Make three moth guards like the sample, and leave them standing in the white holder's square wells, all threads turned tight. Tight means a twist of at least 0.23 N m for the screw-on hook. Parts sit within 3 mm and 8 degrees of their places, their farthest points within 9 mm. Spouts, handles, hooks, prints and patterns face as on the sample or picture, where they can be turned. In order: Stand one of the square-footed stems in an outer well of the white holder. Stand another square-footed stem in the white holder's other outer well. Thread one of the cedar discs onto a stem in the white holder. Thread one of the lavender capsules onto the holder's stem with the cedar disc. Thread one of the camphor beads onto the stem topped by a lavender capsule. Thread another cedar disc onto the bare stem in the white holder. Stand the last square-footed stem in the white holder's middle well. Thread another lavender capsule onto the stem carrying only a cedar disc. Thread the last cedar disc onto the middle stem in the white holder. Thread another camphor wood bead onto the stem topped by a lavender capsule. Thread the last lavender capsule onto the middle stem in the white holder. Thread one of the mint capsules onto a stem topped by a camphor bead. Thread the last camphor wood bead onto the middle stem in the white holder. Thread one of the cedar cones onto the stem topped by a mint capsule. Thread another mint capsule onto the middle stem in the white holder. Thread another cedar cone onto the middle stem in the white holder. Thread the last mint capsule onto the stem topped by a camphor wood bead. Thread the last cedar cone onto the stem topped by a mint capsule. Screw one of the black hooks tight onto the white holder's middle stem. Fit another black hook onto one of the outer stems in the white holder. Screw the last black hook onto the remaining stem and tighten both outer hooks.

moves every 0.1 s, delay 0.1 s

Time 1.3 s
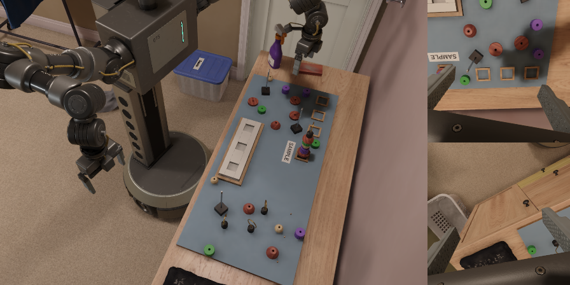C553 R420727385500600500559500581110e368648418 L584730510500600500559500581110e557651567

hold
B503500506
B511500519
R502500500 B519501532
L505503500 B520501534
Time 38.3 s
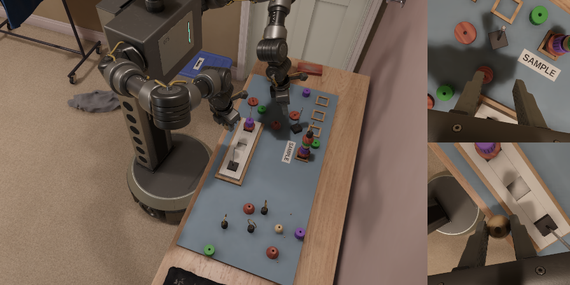C553 R514764465514598514569501428029e471673406 L572765486525597499494500400040e558669540

R533481536 L532492502500492505500
R533484531 L527493501500494503500
R529489523 L519496501500496502500
R523493514 L514497500
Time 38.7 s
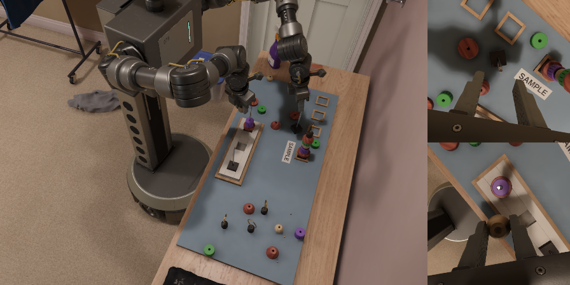C553 R529756480514598515569501428029e485667423 L586762487518598501506500400040e560670542

R516497506 L509499500
R509500502 L504501500500500500500
hold
R501501500
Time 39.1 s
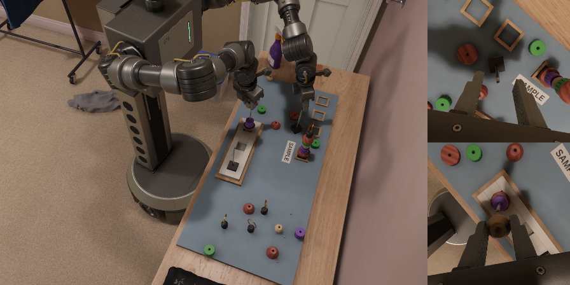C553 R534755482515598515569501428029e487668426 L589762487517598502506501400040e560671542

hold
hold
R501500502
R503501504
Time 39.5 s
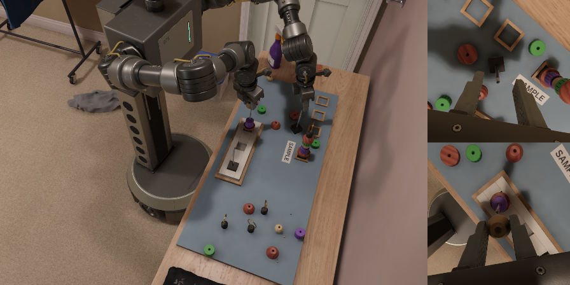C553 R534756482515598515569501428029e488668426 L588762487517598502506500400040e560671542

R505502505
R506503506 L500500500
R504503505
R503504503
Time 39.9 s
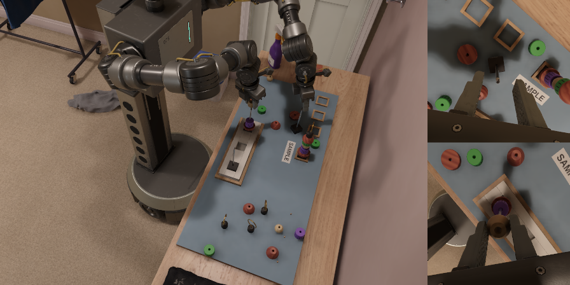C553 R536757484514598515569501428029e490669428 L589762487518598502506500400040e560671542

R501504501
R500505500e501500502
R499505500
R500506500
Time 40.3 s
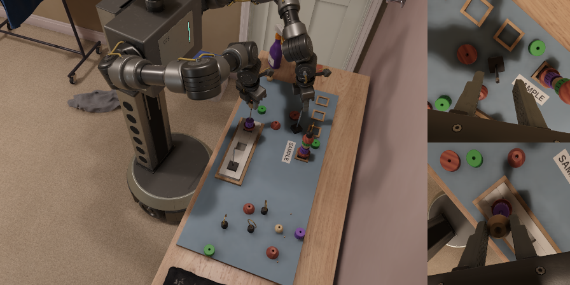C553 R536759485515598515569501428029e490669429 L588762487518598502506501400040e560671542

R500510500
R500516500
R500528500
R500538500
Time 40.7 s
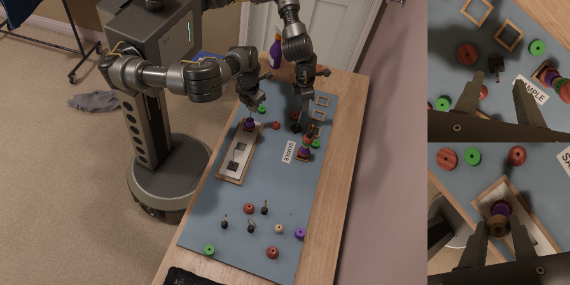C553 R537764485515598515569501428029e492672429 L588762487518598502506500400040e560671542

R499537500
R500528500
R500516500
R499508500500500500515
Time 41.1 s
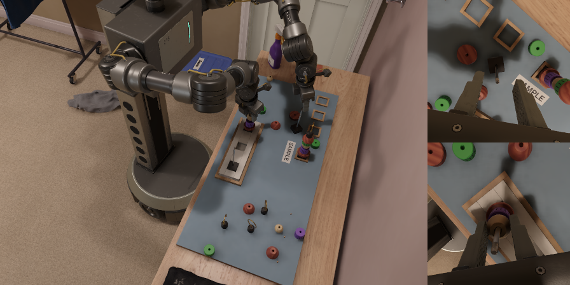C553 R537778485514598515569501428029e496684428 L589762487517598502506501400040e560671542

R500501500
R500499500
hold
hold
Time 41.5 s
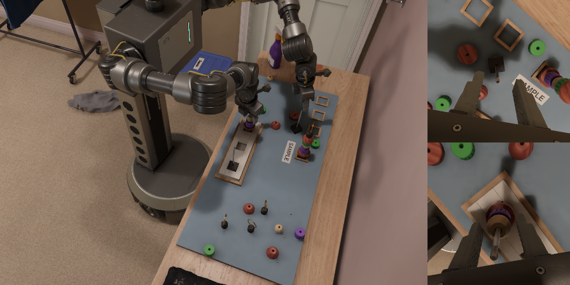C553 R537779485514598515569501428044e496684428 L588762487518598502506500400040e560671542

hold
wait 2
R502493500
R506487503
R516485516501502498500
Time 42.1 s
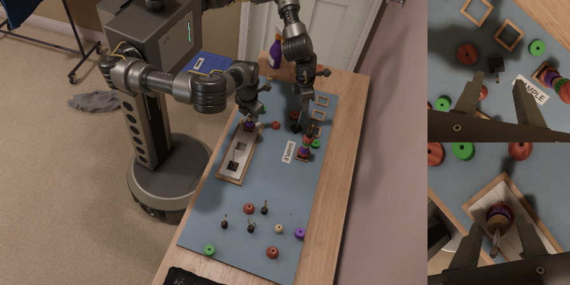C553 R538776485515598515569501428044e495682429 L588762487518598502506501400040e560671542

R525489532502505497500
R526495545503509496500e518501534
R521502552504512494514
R512509555505513493500
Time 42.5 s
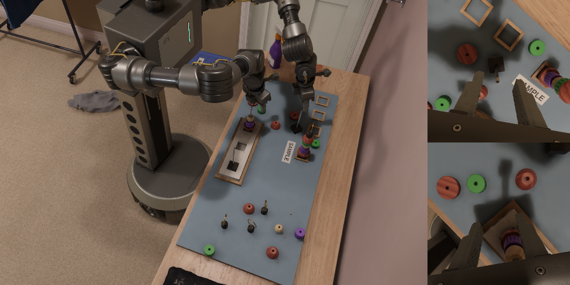C553 R546773499520597517562500422044e500682438 L588762487518598502506501400040e560671542

R503514553505513492500
R495520549505513492500
R491524542504511493500
R491525530503508495500
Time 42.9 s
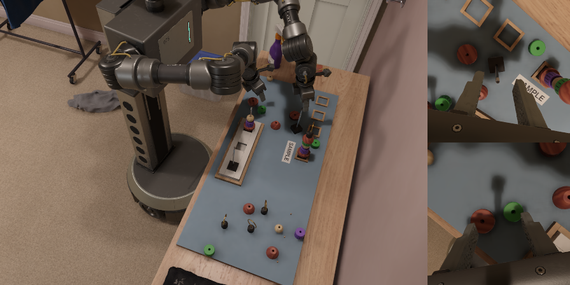C553 R547780520533593518547500411058e507689452 L588762487518598502506501400040e560671542

R493522518502505496500
R496516507501503498500
R498510502
hold
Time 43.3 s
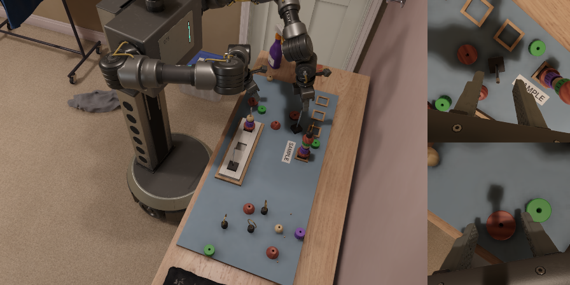C553 R545788527539591518540501408058e510697460 L589762487518598502506500400040e560671542

hold
R500500500
hold
R500501500
R499505500
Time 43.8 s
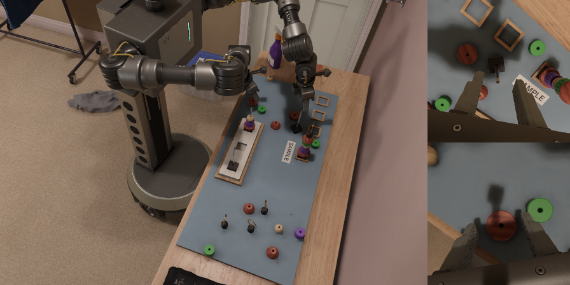C553 R545789527539591518540501408058e510699460 L588762487518598502506500400040e560671542

R499510500
R499516500
R500519500
R500516500
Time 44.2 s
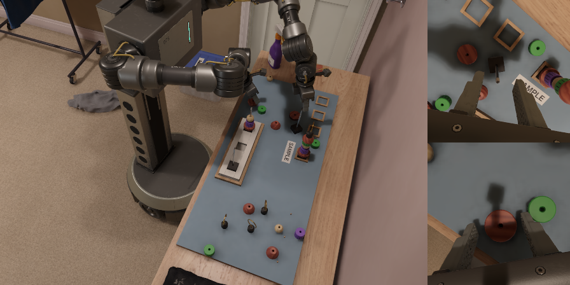C553 R545794527538591518540501409058e511703461 L588762487518598502506500400040e560671542

R500512500
R499507501
R499503500500500500484
R500502500
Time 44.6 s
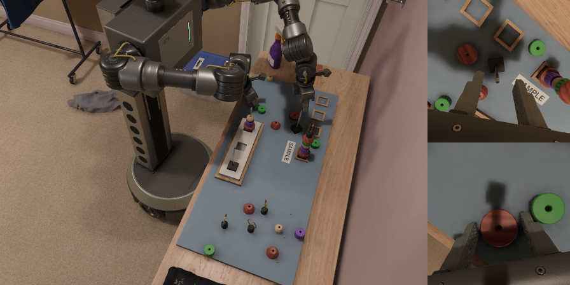C553 R545799527539591518540501408058e511706461 L588762487518598502506500400040e560671542

hold
hold
R500500500500500500493
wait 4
R497495497
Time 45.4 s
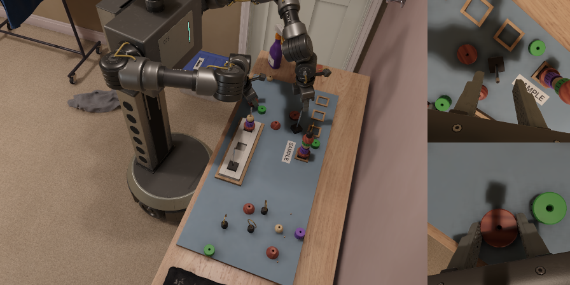C553 R545799527538591518540501408046e511707461 L588762487518598502506500400040e560671542

R492489492
R484483482
R477479472
R473477464
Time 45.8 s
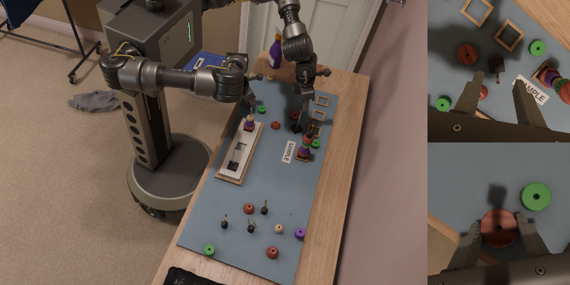C553 R539793520539590518540501408046e509701453 L589762487517598501506500400040e560671542

R473477460
R474476458
R475476456
R477476456
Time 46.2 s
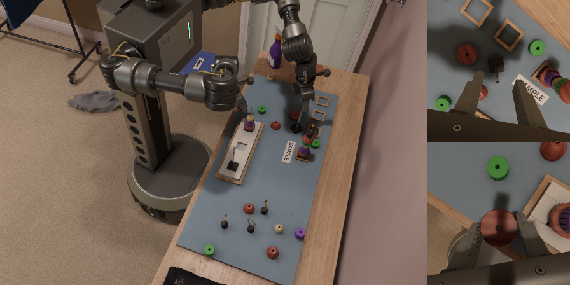C553 R528783503539590518540501408046e502692436 L588762487517598502506500400040e560671542

R478476455
R480476455
R482476454
R484476453e454480457
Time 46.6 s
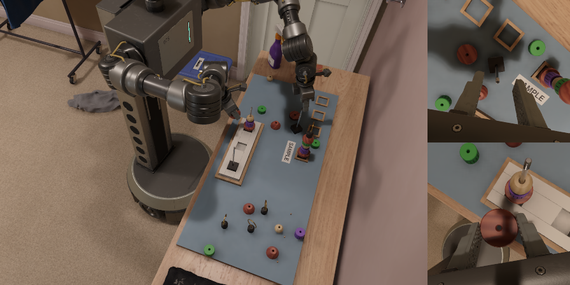C553 R520774486539590518540501409046e491686421 L588762487517598502506500400040e560671542

R485478453
R487478452
R488479451
R491480450
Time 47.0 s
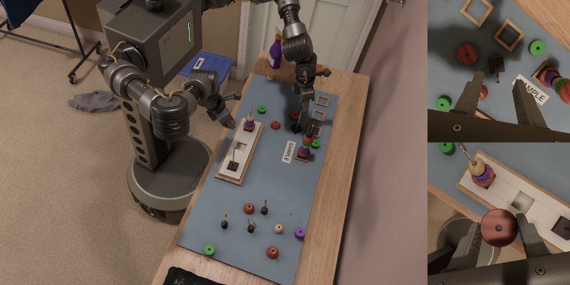C553 R514763464539590518540501409046e464679399 L588762487518598502506500400040e560671542

R493482449
R495484450e448498480
R496488453
R499492463
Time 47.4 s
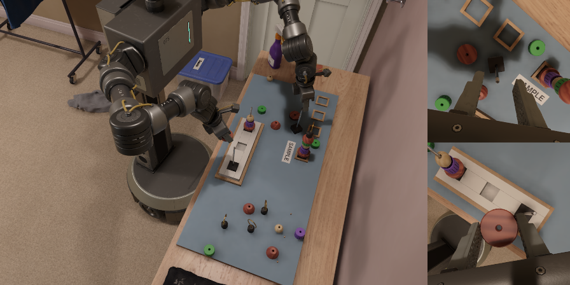C553 R511757445539590518541501409046e446679391 L588762487518598502506500400040e560671542

R500496472
R501499482
R501501490
R501501496
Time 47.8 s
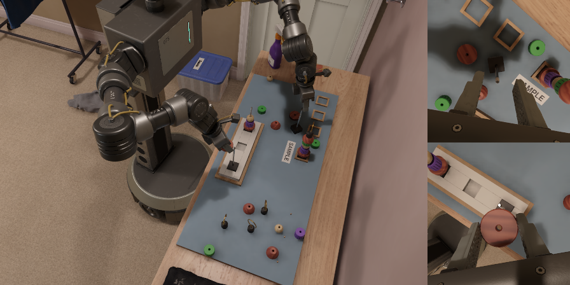C553 R511756434539591518540501409046e435681387 L588762487518598502506500400040e560671542

hold
hold
R505500503 L500502500500500500478
R510501505 L500505500
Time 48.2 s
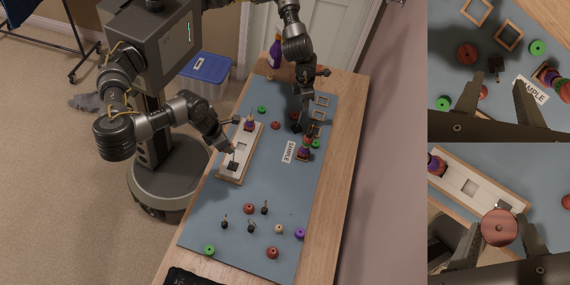C553 R511756434539591517540500409046e435681387 L588762487518598502506500400040e560671542

R515502506 L500506500
R516503507 L500507500
R512504506 L500509500
R507504503 L500512500
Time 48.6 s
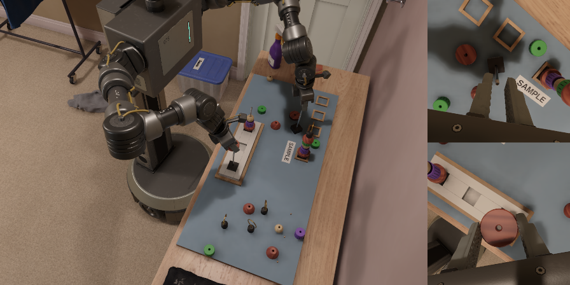C553 R517757436538591517540501409046e441681389 L588765487517598502506501400018e561673541

R502504501 L499513500
R500505501 L499514500
R500505501 L499514501
R500506500 L500513501
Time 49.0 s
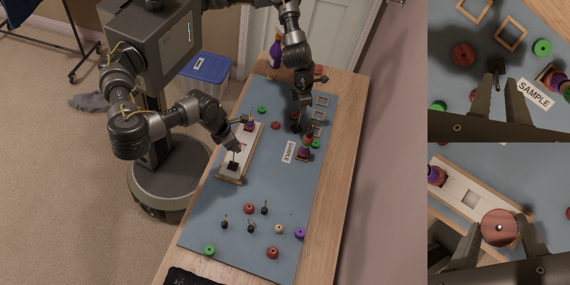C553 R518759437539591517540500408046e444682389 L588771487517598502506501400018e562676541

R500510500 L501513500e505513501
R500516500 L500512500e505514501
R500529500 L500510500
R500540500e508524498 L500507500
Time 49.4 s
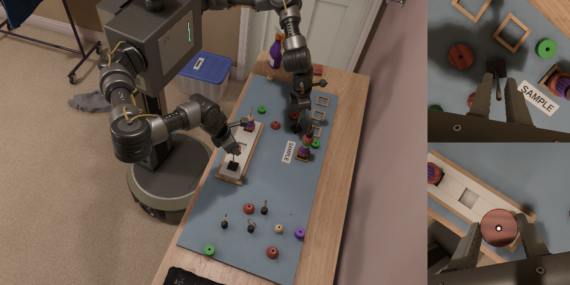C553 R519764437539591517540500409046e445685389 L588776487517598502506500400018e563681541

R499547500e508527498 L500505500
R499545500e506528498 L500505500
R499539500e504529498
R500530500e503522499 L500502500
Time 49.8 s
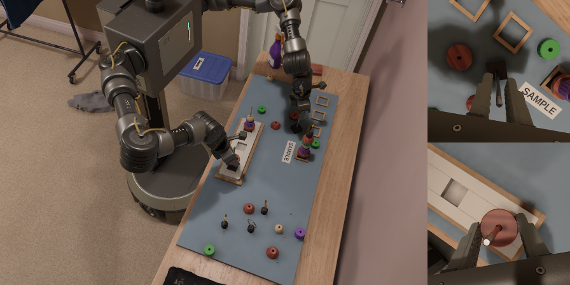C553 R519785437538591517540501409046e448699388 L588778487517598502506501400018e564683540

R500518500
R500508500500500500514 L500502500500500500482
hold
R499499501 L500501501
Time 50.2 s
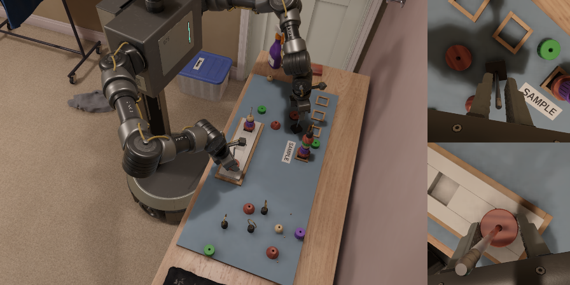C553 R519790437539591517540501408055e449702388 L588779487518598502506500400018e564684540

hold
R500499500
hold
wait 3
R495496497 L498496499
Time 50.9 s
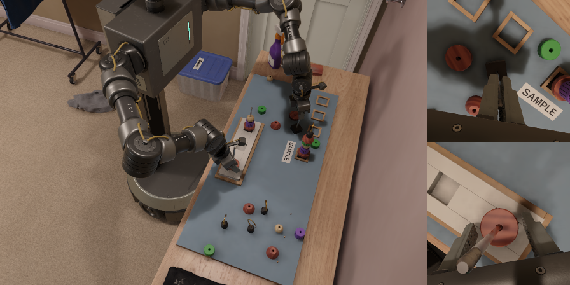C553 R519790437538591518540501409060e449702388 L588779487518598501506500400004e564684540

R491491492 L494492498
R489484480 L485487494
R492480467500502499500 L475484489500502500500
R505480458500506499500 L467484484500507500500
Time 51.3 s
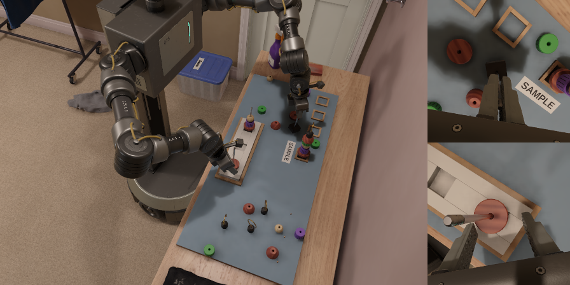C553 R515785431539591517540500408060e443700386 L584775485517598501506500400004e563682540

R519484454500511499500 L462486483500512500500
R532488455501514499500e504493501 L463490483500515500500
R538491458501516498484e515496504 L466492485500516501500
R540494460500517497500e522498506 L468493486500516501500
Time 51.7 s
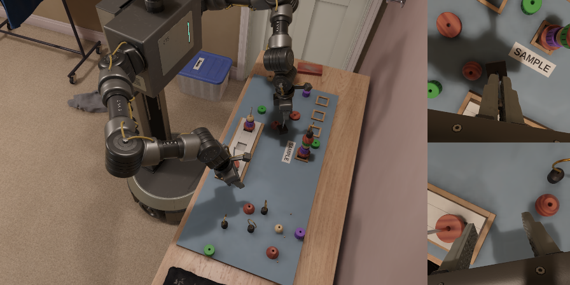C553 R524779412543590512525501403060e438697385 L569770478518598498488500401004e559677536

R541496461499518497500 L468493485500516500500
R541498463499519497500 L468495485500515500500
R542500464499519497500 L468496486500515501500
R543502465499519497500 L469496486500516501500
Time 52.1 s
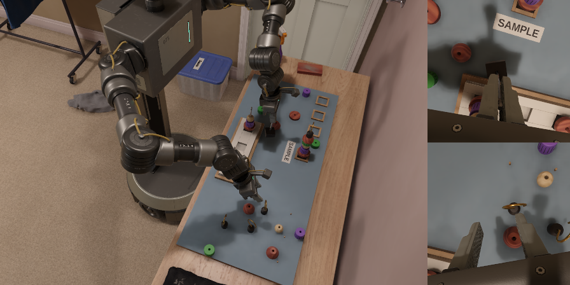C553 R543777394548588498496501400044e451697389 L554767471516598494464500407004e553673530

R544504466499519497500 L469496486500516500500
R545506466499519497500 L467496485500516500500e483493486
R543509466499517498500 L465497484500515500500e482494486
R541513467499515498500 L465498485500513500500e482496485
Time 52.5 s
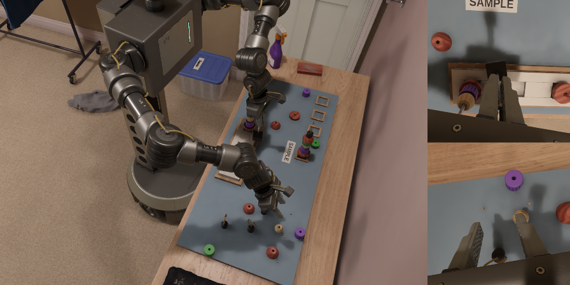C553 R560779381549586487473501404044e464701394 L542766466515598491445500416004e548671526

R538516471498513498500 L469499486500511500500e484498487
R530518478498510498500 L475500489499508501500
R520517486498506499500 L482501492499505501500
R510513493499503499500 L489501496
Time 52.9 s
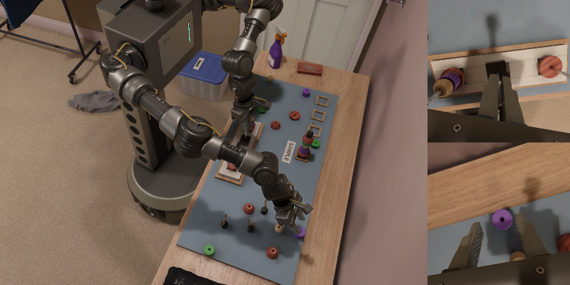C553 R573785370548585478457501410044e483710409 L530766460513598488434500425004e541670521

R505509498 L493501498
L497501499
R501502500
hold
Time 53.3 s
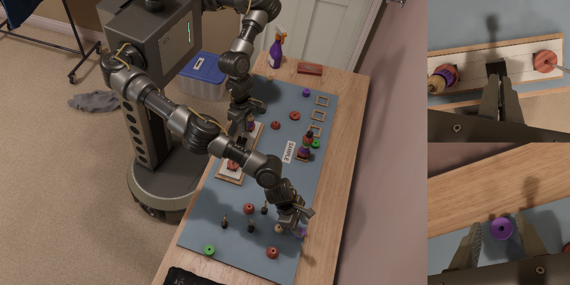C553 R575788368548585477456501410044e489715416 L528767459513598488433500426004e540671519

hold
hold
hold
L499503502498500498500
L499507504494500497500
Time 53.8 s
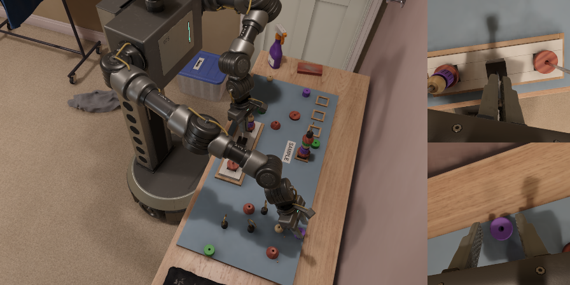C553 R575789368548585477456501410044e489715416 L528767459513598488433500426004e540671519

L498509505492500496500
L498509505493500497500
L498507504496500498500
L498506502
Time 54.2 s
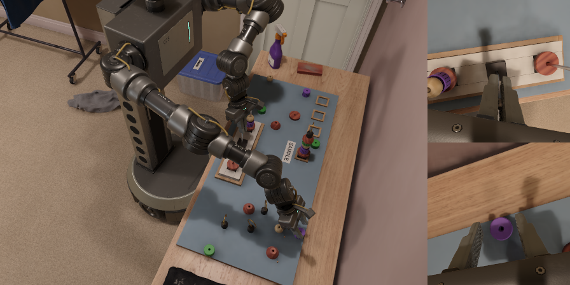C553 R575789369548585477456500410044e489715416 L527770461518596478433496426004e543672521

L499504501
L499502502
L499501503
L499501503
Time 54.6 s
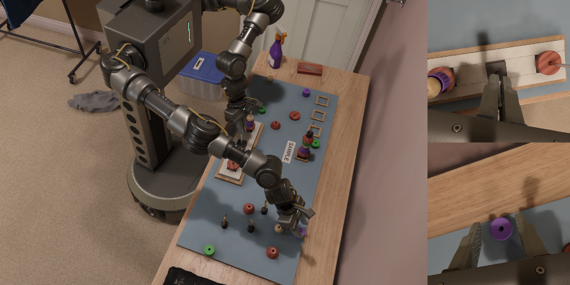C553 R575789368548585477456501410044e489715416 L527772462518596478433496426004e543673521

L500502500503500501500
L502503498506500502500
L502504496507500503500
L502504496507500503500
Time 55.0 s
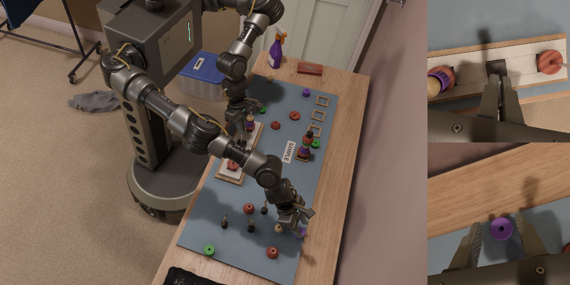C553 R575789368548585477456501410044e489715416 L527773461516597482433497426004e542675519

L502502497
hold
hold
hold
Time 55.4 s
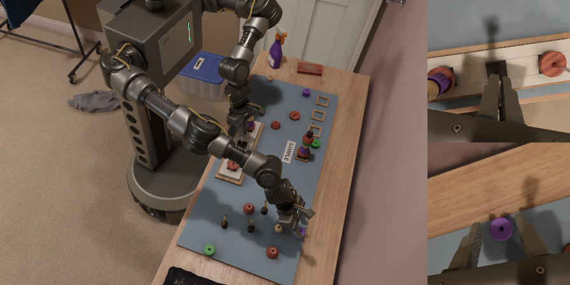C553 R575789368548585477456501410044e489715416 L527774460514598487433499426004e541676518

R499504501 L500501500501500500500
R499508501 L500502499502500500500
R499513500 L500503499
R500514500 L501502499501500501500
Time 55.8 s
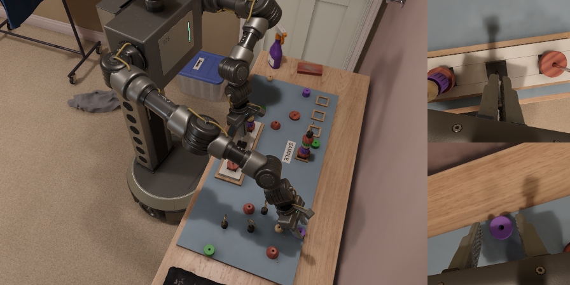C553 R575791369548585477456501410044e489717416 L527774460514598488433500426004e540676517

R500513501 L501501500
R500509501
R500505500
R500503500500500500485 L500500500500500500520
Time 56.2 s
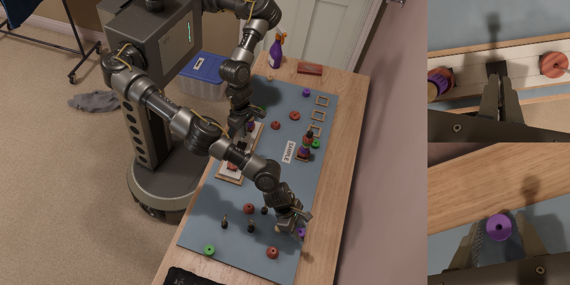C553 R575796369548585477456500410044e491721418 L528775459513599489433500426004e541677517

R500502500 L500500500
L500499500
hold
hold
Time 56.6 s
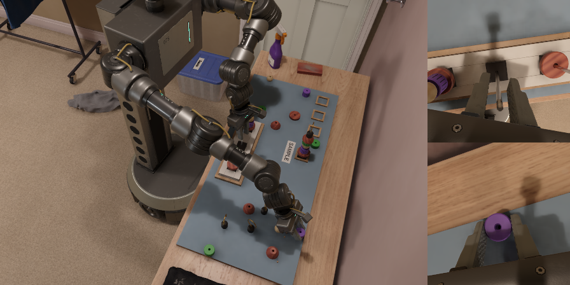C553 R575797369548585477456501410032e491722419 L528775459513599489433500426024e541677517

R500500501500500500495
hold
hold
R500500500
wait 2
R498494501 L496496504
